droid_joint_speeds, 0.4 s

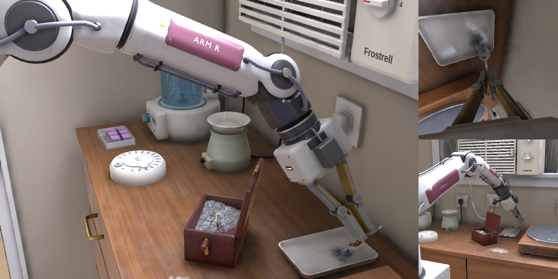R joints 7 62 52 -30 39 -84, 825 -184 94, 44 -37 -82, 90 18 40, 6. Camera 374 -711 527, 32 86 -40, 94 -35 0

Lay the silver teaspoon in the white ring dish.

[-0.13, -0.03, 0.20, -0.71, -0.10, 0.20, 0.98]
